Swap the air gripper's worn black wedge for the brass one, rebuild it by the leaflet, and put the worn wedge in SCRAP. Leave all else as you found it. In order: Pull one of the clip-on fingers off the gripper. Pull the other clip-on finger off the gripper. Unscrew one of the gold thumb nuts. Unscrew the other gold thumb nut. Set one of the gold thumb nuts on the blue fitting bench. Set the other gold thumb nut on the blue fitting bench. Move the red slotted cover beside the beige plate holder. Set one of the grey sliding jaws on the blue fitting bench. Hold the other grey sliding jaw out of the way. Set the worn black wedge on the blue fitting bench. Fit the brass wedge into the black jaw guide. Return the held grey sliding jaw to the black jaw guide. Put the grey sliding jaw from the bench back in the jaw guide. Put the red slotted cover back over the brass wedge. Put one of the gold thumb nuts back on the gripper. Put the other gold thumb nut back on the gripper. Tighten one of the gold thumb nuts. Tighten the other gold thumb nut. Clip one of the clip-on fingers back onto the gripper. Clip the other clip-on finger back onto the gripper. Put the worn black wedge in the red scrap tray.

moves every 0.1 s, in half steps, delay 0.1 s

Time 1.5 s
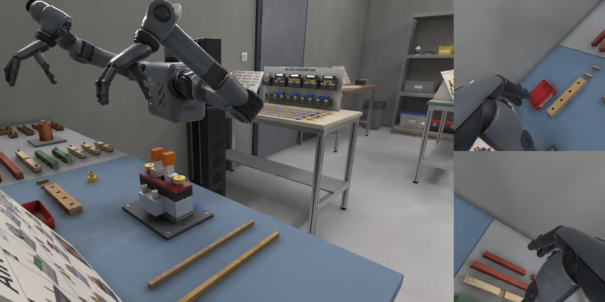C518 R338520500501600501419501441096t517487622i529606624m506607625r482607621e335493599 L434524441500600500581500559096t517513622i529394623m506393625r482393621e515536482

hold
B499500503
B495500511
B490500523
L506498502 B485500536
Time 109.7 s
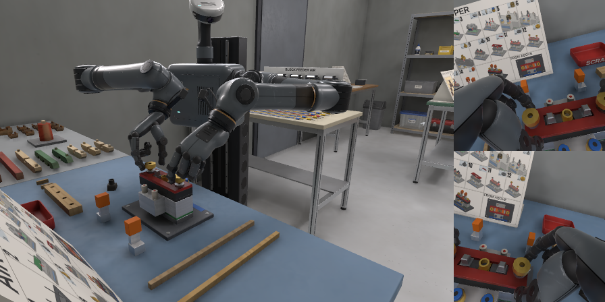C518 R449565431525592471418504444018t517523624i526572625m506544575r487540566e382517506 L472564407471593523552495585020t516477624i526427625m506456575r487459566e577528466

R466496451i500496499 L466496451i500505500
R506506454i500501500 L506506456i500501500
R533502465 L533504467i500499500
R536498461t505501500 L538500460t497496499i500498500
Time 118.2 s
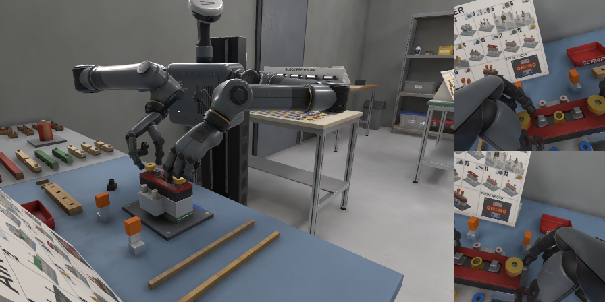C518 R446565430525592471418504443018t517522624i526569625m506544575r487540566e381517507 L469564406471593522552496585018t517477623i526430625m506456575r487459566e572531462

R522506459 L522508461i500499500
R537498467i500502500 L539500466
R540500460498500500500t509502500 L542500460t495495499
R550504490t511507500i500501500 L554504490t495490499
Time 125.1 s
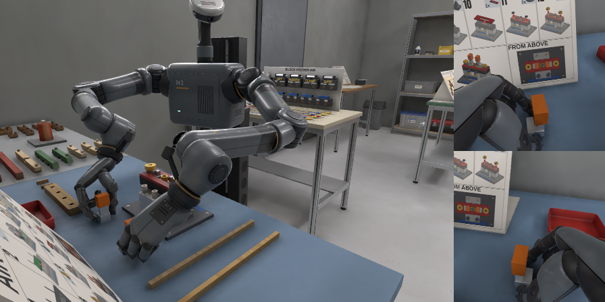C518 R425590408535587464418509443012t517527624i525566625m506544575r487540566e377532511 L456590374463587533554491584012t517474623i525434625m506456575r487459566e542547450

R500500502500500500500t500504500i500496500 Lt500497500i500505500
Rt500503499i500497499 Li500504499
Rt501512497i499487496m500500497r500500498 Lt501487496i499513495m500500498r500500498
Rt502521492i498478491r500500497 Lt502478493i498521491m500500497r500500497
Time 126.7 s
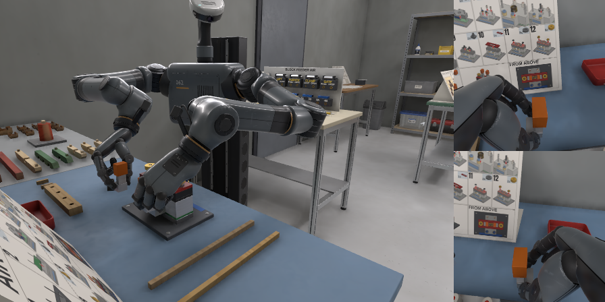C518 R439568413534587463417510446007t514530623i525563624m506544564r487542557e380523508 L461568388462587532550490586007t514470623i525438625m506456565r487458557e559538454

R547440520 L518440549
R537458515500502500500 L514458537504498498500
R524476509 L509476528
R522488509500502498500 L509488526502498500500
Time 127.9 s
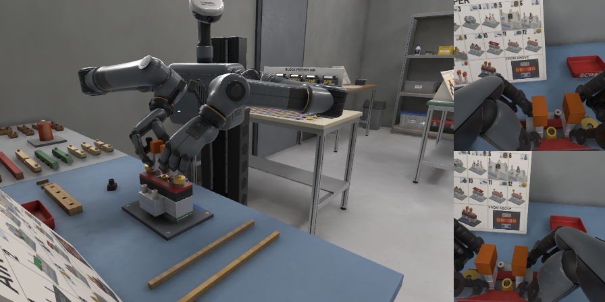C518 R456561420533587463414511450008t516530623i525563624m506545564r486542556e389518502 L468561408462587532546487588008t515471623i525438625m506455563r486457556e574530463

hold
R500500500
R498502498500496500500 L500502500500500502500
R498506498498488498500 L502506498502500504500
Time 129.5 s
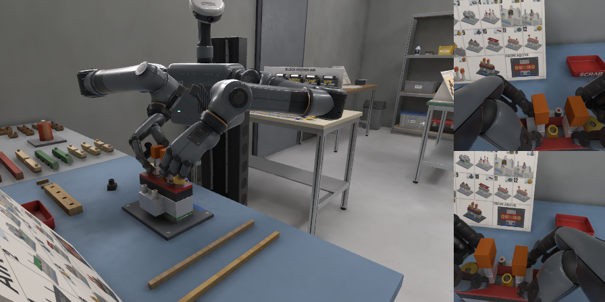C518 R456564420536586464418511444008t517530623i525563624m506545564r486542556e387520503 L468563407460585534546487588008t518471623i525438625m506455563r486457556e574531464

hold
L500498502
L500492502t504475491
L500488502
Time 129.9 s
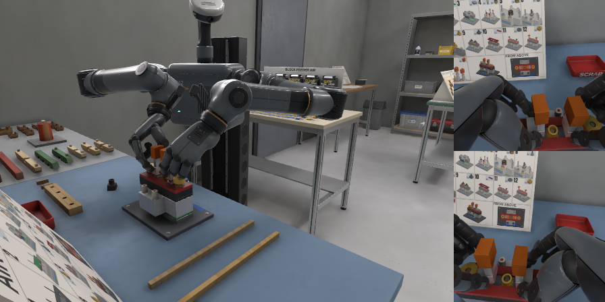C518 R456564420536586464418511444008t517530623i525563624m506545564r486542556e387520503 L468563407460585534546487588008t518471623i525438625m506455563r486457556e574531464

L500490500
hold
hold
hold
R500500500500498500500 L498500502498504500500
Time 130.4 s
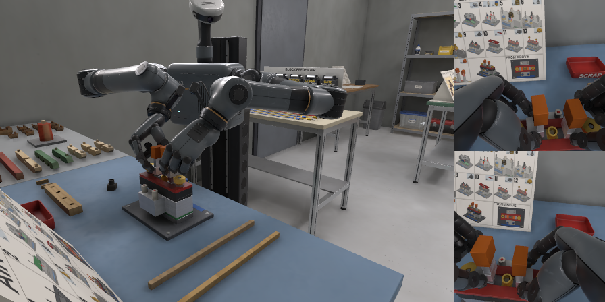C518 R456564420536586464418511444008t517530623i525563624m506545564r486542556e387520503 L468562407460585534546487588008t516471623i525438625m506455563r486457556e574530464

R498504498 L498500502494508502500
R498508498 L498502500494508502500
R498508500 L500506500
L500508500
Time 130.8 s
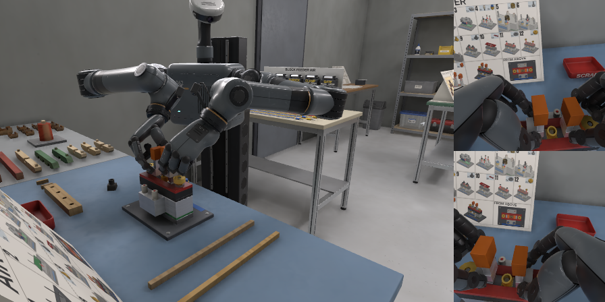C518 R456566420536586464418511444008t517530623i525563624m506545564r486542556e386521503 L468562407461586533550490586008t516471623i525438625m506455563r486457556e574531464

R500502500500500498500 L500510500
R500500500 L500510500
L500510500
L500508500
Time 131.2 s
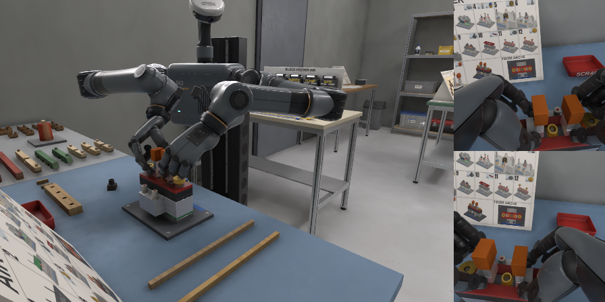C518 R456566420537586464418512444008t517530623i525563624m506545564r486542556e386521503 L468564407461586533550490586008t516471623i525438625m506455563r486457556e574532464

L500506502
L500504502
hold
L500500500
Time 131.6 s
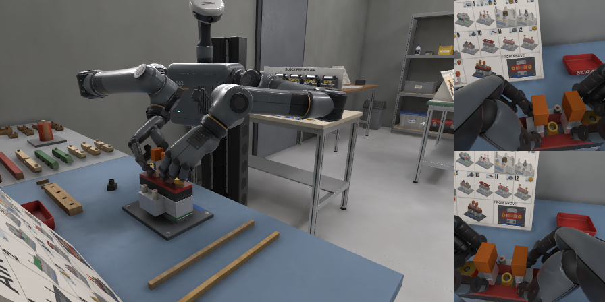C518 R456566420537586464418512444008t517530623i525563624m506545564r486542556e386521503 L468566407461586533550490586008t516471623i525438625m506455563r486457556e574532464

hold
hold
R500508500 L500508500
R500516500 L500514500
R500522500 L500522500
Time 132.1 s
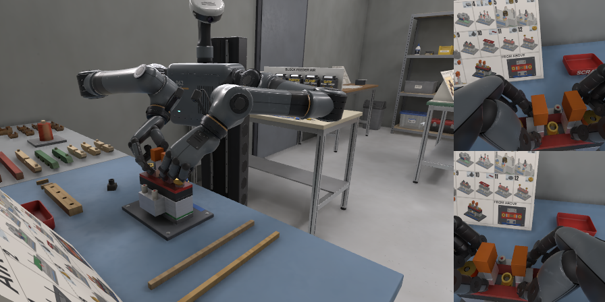C518 R456566420537585464418512444008t517530623i525563624m506545564r486542556e386522503 L468566407461586533550490586008t516471623i525438625m506455563r486457556e574533464

R500528500 L500528500
R500532500 L500532500502500500500
R500532498 L500532500
Rt501524491i498476490 L500530500t502476492
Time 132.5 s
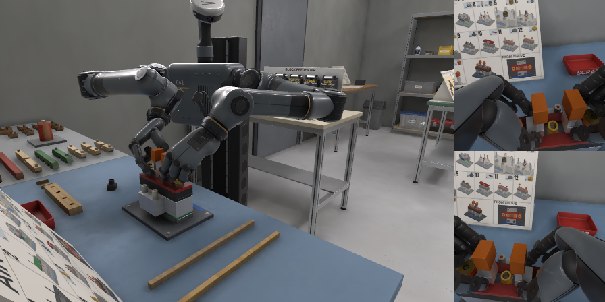C518 R456568420537585463418511444008t519530623i525563624m506545564r486542556e386522503 L468567407459586532550492586008t517471623i525438624m506455563r486457556e574533465

hold
R500518496 L500522500
R500508498 L500512500
R500500498 L500504498
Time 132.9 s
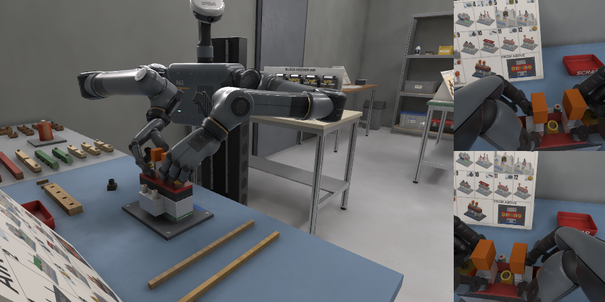C518 R456567420537585463418512444008t517530623i525563624m506545564r486542556e386522503 L468567407460586532550491586008t516471623i525438624m506455563r486457556e574533465

R500492498 L500496500
R500490498 L500492500
R500490498 L500492500t505475492
L500492500
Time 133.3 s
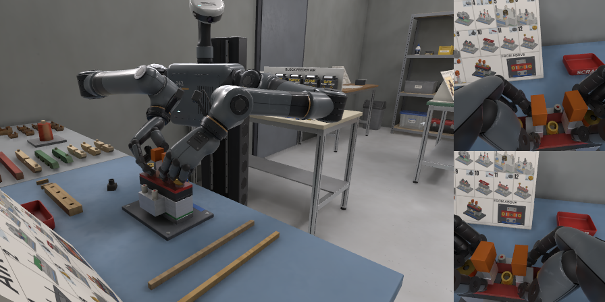C518 R456567420537586465418512444008t515530623i525563624m506545564r486542556e386521503 L468566407461586533550490586008t514471623i525439624m506455563r486457556e574533464

hold
Rt506525491
hold
Lt506475491
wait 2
Rt503513497i499488496 L500496500t503487497i499512496
R500494500t499500500i500499500 Lt499500500i500501500
Rt500499500i500501500 Lt500501500i500499500
Rt500499500i500502500 Lt500501500i500498500
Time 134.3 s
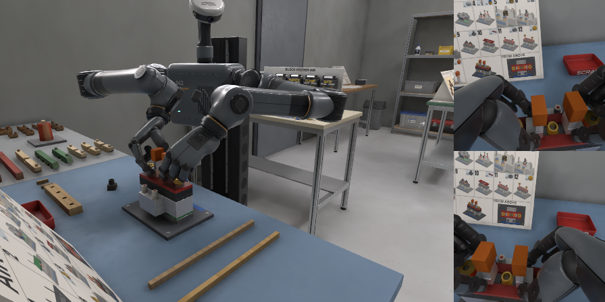C518 R456566420537586464418512444010t515528623i525563625m506545564r486542556e386521503 L468566407460586533550490586010t514473624i525438625m506455563r486457556e574533464

Rt501499500i500502500 Lt501501500i500498500
R498496502t501498500i500502500 Lt501502500i500498500
R492484506t501493500i500506500m500499504r500499504 L504494498t502507500i501493500m500501504r500501504
R486468511t501494500m500500506r500498506 L508482494t503507500m500502507r500501505
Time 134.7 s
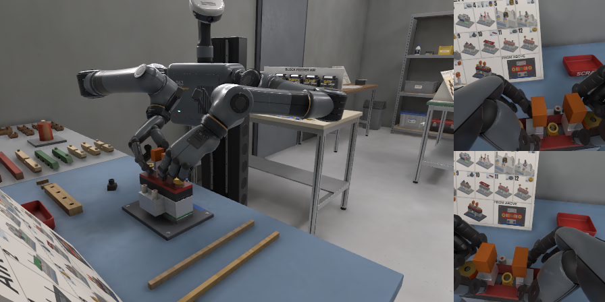C518 R456565420537586464418512444013t516526623i525566625m506545564r486542556e385520504 L468565407460586533550490586013t514475624i525435625m506455563r486457556e574532464

R484450513m500500506r500498507 L512470490t502504500m500501508r500501505
R487438515m500500506r500499506 L512462488t501500500m500500507r500501505
R486444513502500502500m500499505r500500504 L510454492i500499500m500499505r500501505
R482462513502500504500m500499504r500500503 L508448496r500501504
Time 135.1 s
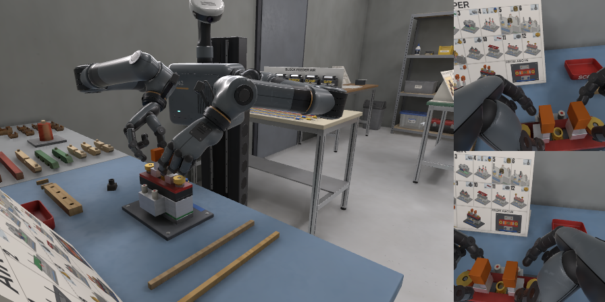C518 R453554423537586464418512444020t516521623i526571625m506544571r487540564e383515506 L470558405460586533550490586021t517480624i526429625m506457572r487459563e574529464

R469494521506502506500 L508450494m500500502
R455520534508504508500 L510458494500500498500r500500501
R440542544510504512500m500500501 L520468491498502496500r500500501
R430552553511506514500e457514538 L531482487496502496500
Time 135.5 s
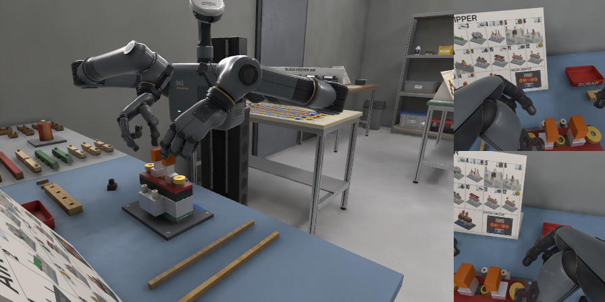C518 R445554429532589467417510446020t516521623i526571625m506544574r487540567e376514511 L473548403461586533550490586020t517479624i526429625m506456575r487460566e574526464

R426554555513506514500e456518542 L547492478494502496500e517480513
R426556555513506514500 L559498472492502494500e519474519
R426556555513506514500 L565498469492502492500
R428556553513506514500 L567500469492500492500
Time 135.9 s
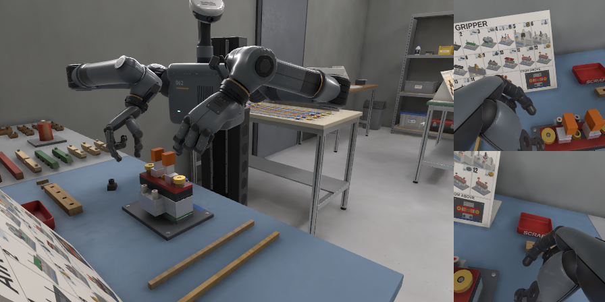C518 R428567441521594474414506450020t516521623i526571625m506544575r487540567e367517521 L484547398465589528551493586020t517479624i526429625m506456575r487460567e578522467

R428554551513504514500 L561500472492500492500
R432550551513504514500 L553500476494502494500
R448538540510504510500 L539498482496502496500
R465528527506504508500 L528500489496500496500
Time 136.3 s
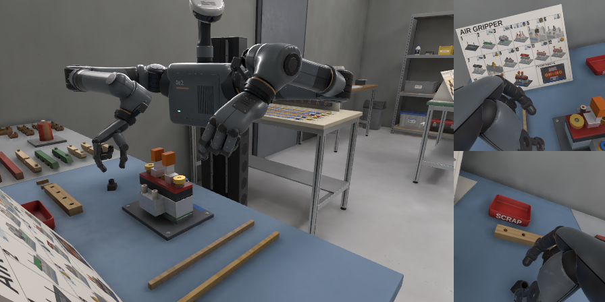C518 R413578453512598482412502453020t516521623i526571625m506544575r487540567e361518530 L496547392469592524551495586020t517479624i526429625m506456575r487460567e580519470

R482514513504502504500 L514500493
R494504504 L504500498
hold
L500500500
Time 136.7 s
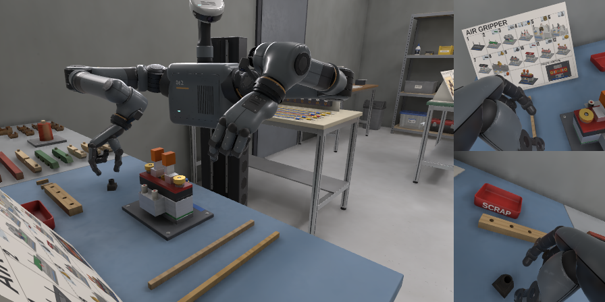C518 R410581455509598484411501454020t516521623i526571625m506544575r487540567e360518532 L499547391470593522551496586020t517479624i526429625m506456575r487460567e580519471

R502500498t501503500i500498500
R508506492t501505500i500496500
R513512485500502502500t500505500
R515520483t500502500
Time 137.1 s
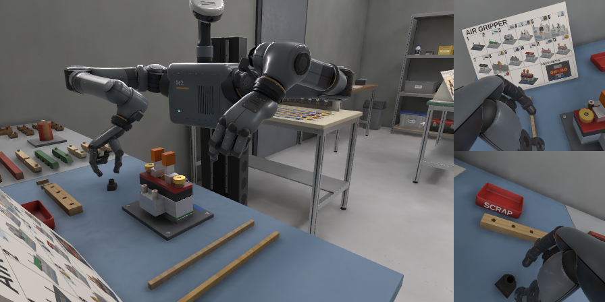C518 R411582454509598484411501455015t517525623i525568625m506544575r487540567e362519529 L499547391470593522551496586020t517479624i526429625m506456575r487460567e580519471

R514528487t500510498i499490498m500500498r500500498
R508526494t500501500i500498500m500500499r500501500
R502520500t501510498i499491498m500500498r500500498
R498512500t500496501i501505501m500500501r500500501
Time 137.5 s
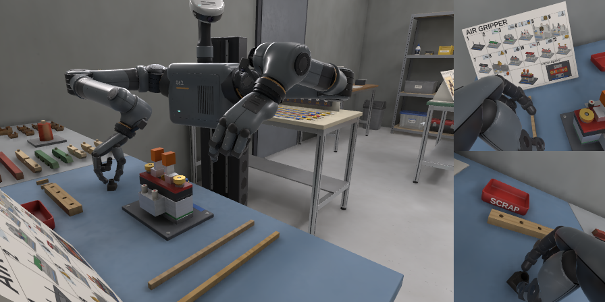C518 R413587452508598484411501455007t517530623i525562624m506544574r487541566e364522526 L499547391470593522551496586020t517479624i526429625m506456575r487460567e580519471

hold
Rt499494501
Rt499495501
hold
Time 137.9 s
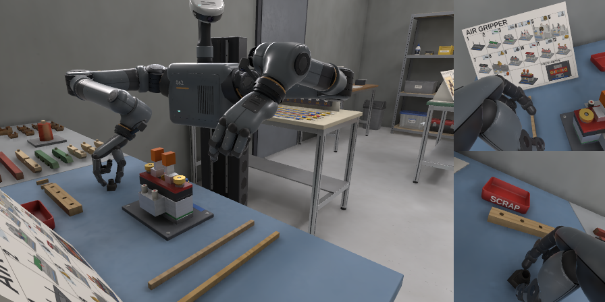C518 R413588452508598484411501455014t517525624i525567625m506544575r487540566e363522526 L499547391470593522551496586020t517479624i526429625m506456575r487460567e580519471

hold
R500498500498500500500t500506500i499496500
Rt500507500
Rt500507500
Rt501500500i499496500
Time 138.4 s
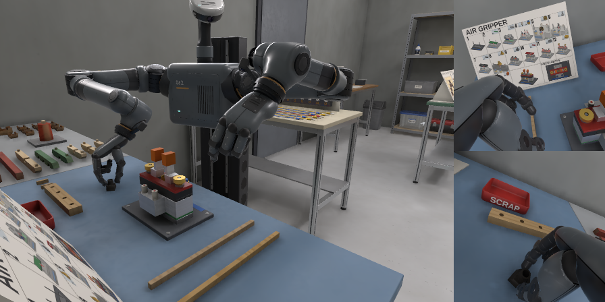C518 R413588452508598484411500455007t516530624i525563625m506544575r487540566e363522526 L499547391470593522551496586020t517479624i526429625m506456575r487460567e580519471

Ri499496500
Ri499495500
Rt500505499i500497499
Rt500511497i499494497m500500498r500500498
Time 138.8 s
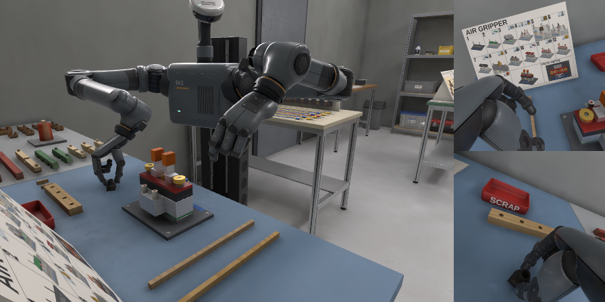C518 R413588452508598483411500455007t517529624i525560625m506544575r487540566e363522526 L499547391470593522551496586020t517479624i526429625m506456575r487460567e580519471

Rt500514496i499491496m500500497r500500497
Rt501511497
Rm500500497r500500497
Rt502504500i500495499m500500497r500500497
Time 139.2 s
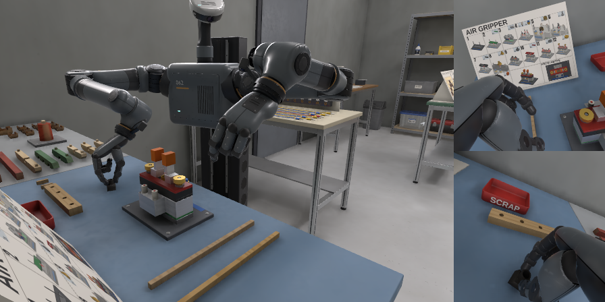C518 R413588452509598484411500455001t516534623i525559624m506544572r487540563e363522526 L499547391470593522551496586020t517479624i526429625m506456575r487460567e580519471

R498498500m500500497
R498486498m500500497r500500497
R496470490t502504499m500500497
R485458471t502507498i500493498m500500497r500501497
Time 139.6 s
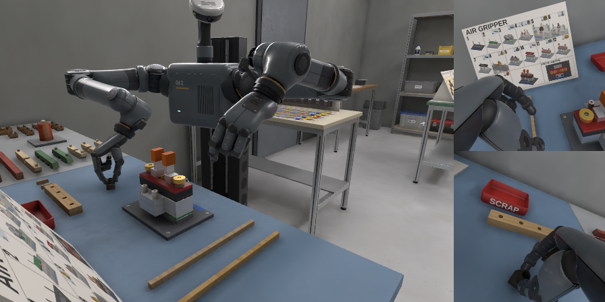C518 R412584451508598483411500455002t517533623i525559625m506544568r487540560e363521526 L499547391470593522551496586020t517479624i526429625m506456575r487460567e580519471

R472456449500498500500m500500497
R459464428t501508498i499492497
R451478414t502510497i499490496m500501498r500501499
R448488408498498500500t502511497i499489496r500501499
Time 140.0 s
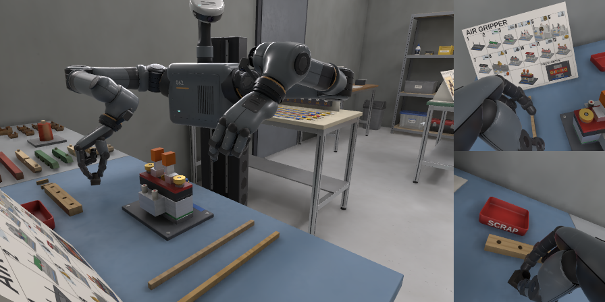C518 R404577436509598484411501454001t516533623i525559624m506544565r487542558e365518524 L499547391470593522551496586020t517479624i526429625m506456575r487460567e580519471

R446492406t503513496i499488495r500501499
R446494406498498500500t503514496i499486495
R446494406t504515495i499486494
R446494406498498502500
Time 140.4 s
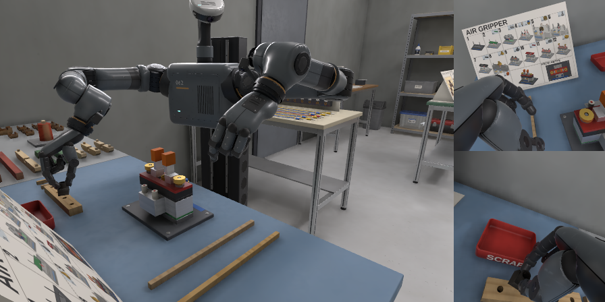C518 R392576416509598485412501453001t516534623i525558624m506545564r486543557e371519516 L499547391470593522551496586020t517479624i526429625m506456575r487460567e580519471

R450496412
R461496430
R472496453496498500500
R485498477
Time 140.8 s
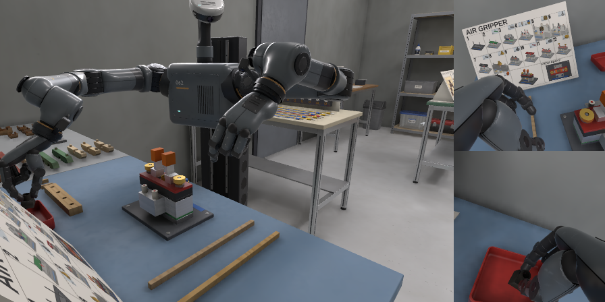C518 R384576401509598485412501452001t516534623i525559624m506545564r486543557e380520508 L499547390470593522551496586020t517479624i526429625m506456575r487460567e580519471

hold
hold
hold
R500514500500502500500
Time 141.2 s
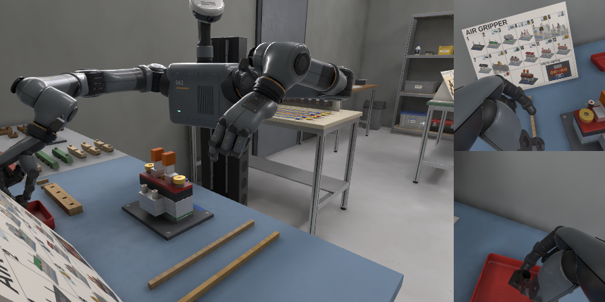C518 R383576400509598483413500452001t516534623i525559624m506545564r486543557e380521507 L499547391470593522551496586020t517479624i526429625m506456575r487460567e580519471

R498530502500502498500
R500542502
R500544502500500498500
R500536502
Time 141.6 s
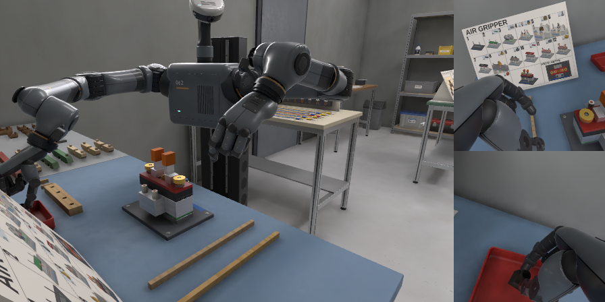C518 R383584400510598484412501452001t516534623i525559624m506545564r486543557e381524507 L499547391470593522551496586020t517479624i526429625m506456575r487460567e580519471

R500520500
R500508500
Rt506514496i499485494
hold
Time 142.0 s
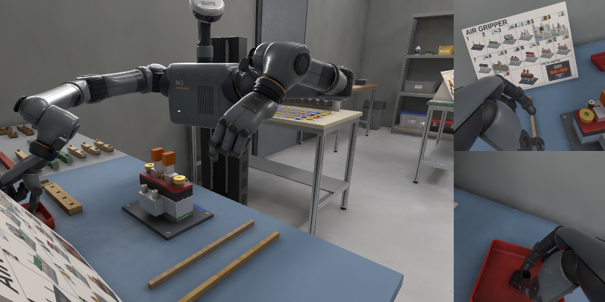C518 R383587400510598484412501452001t516534623i525559624m506545564r486543557e381525507 L499547391470593522551496586020t517479624i526429625m506456575r487460567e580519471

hold
Rt502508498i500492498
R500496500t499501500i500501500
Rt499499500
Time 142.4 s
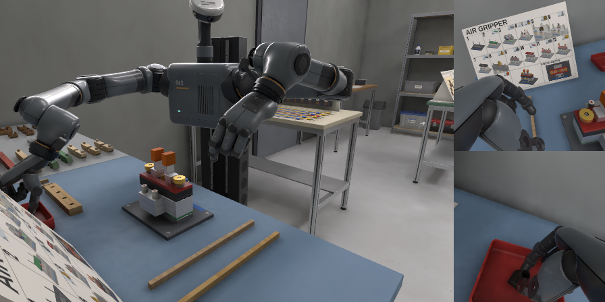C518 R383587400510598484412501452002t517533624i525559625m506545564r486543557e381525507 L499547391470593522551496586020t517479624i526429625m506456575r487460567e580519471

Rt499499500i500501500
Rt500498499i500501499
R500496502t500498500i500502500
R500482502t500495500i500506500m500499504r500499504
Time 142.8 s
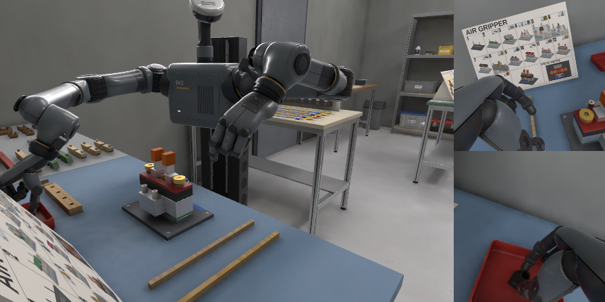C518 R383586400510598484412501452005t516531623i525561624m506545564r486543557e381525507 L499547391470593522551496586020t517479624i526429625m506456575r487460567e580519471

R502466502m500499507r500498506
R504460506m500499507r500498507
R511460516t501498500m500500506r500499505
R521454535m500500504r500500504e471482523
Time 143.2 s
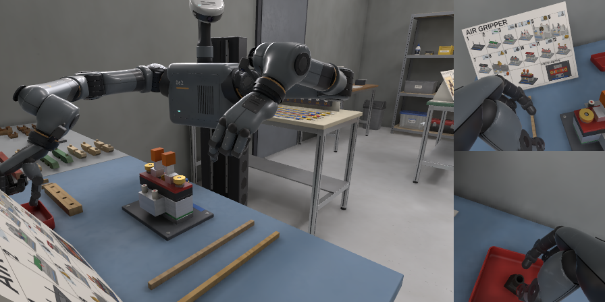C518 R384579402510598483412501452012t516527624i525567625m506544571r487540564e379521509 L499547391470593522551496586020t517479624i526429625m506456575r487460567e580519471

R534446557m500500503e461478534
R541440568
R545436572m500500501
R547436572
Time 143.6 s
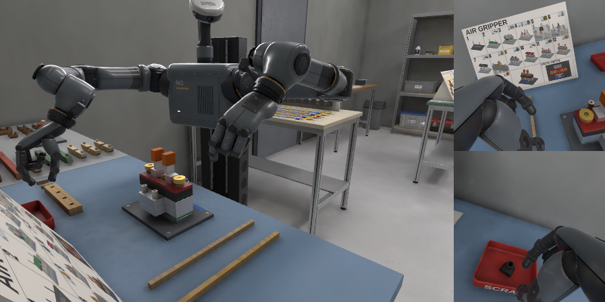C518 R392566415510598483412500452012t517526624i525567625m506544574r487541566e371515517 L499547391470593522551496586020t517479624i526429625m506456575r487460567e580519471

R545440568
R534452555
R524466539
R511484520
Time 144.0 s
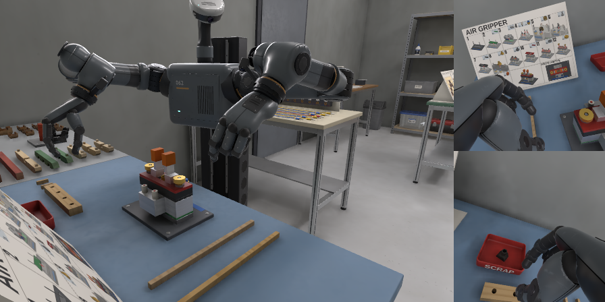C518 R400555427510598483412500452012t517526624i525567625m506544575r487541566e367510522 L499547391470593522551496586020t517479624i526429625m506456575r487460567e580519471

R504496506
R502500500
hold
hold
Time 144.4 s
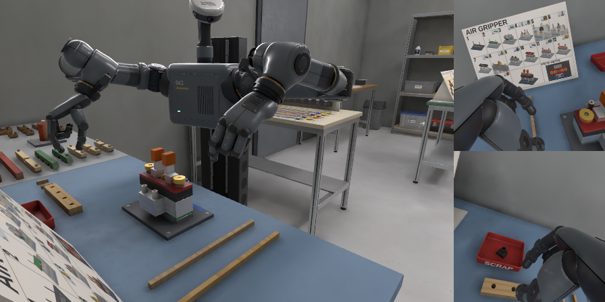C518 R400554428510598483412501452012t517526624i525567625m506544575r487541566e367509522 L499547391470593522551496586020t517479624i526429625m506456575r487460567e580519471

hold
hold
hold
hold
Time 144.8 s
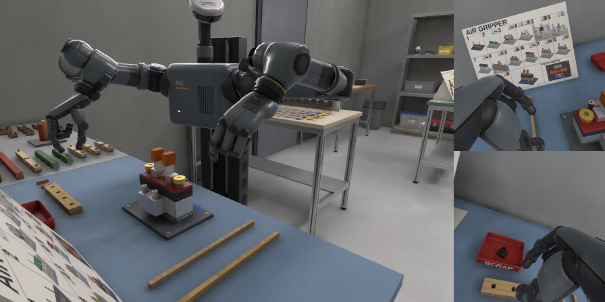C518 R400554428510598483412501452012t517526624i525567625m506544575r487541566e367509522 L499547391470593522551496586020t517479624i526429625m506456575r487460567e580519471

hold
hold
hold
hold
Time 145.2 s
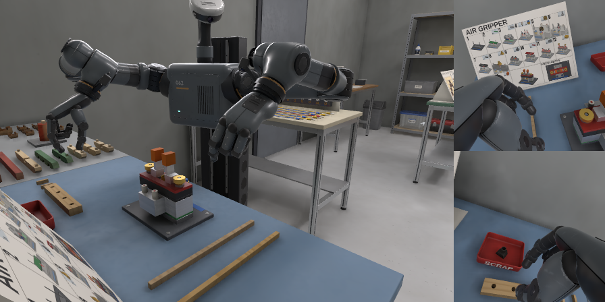C518 R400554428510598483412501452012t517526624i525567625m506544575r487541566e367509522 L499547391470593522551496586020t517479624i526429625m506456575r487460567e580519471

done
